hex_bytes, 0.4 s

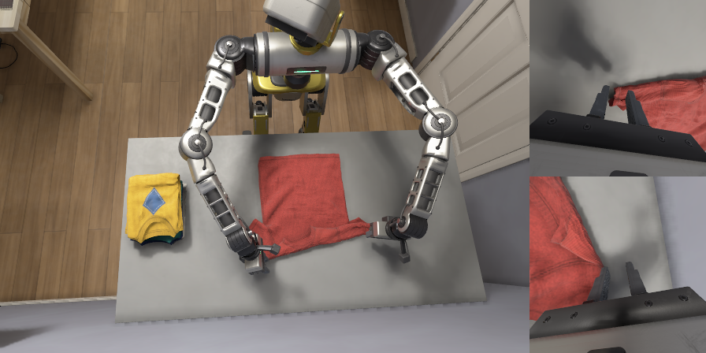R 43 1055 -22, 39 85 -36, 5 -41 -91, 30. L 417 1042 77, -13 99 -5, -99 -13 8, 30. Base. Camera 1902, 4 96 26, 100 -4 0

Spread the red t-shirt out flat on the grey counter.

84B8696B98887FF834B3982C85769784A8D97CBB34800800800
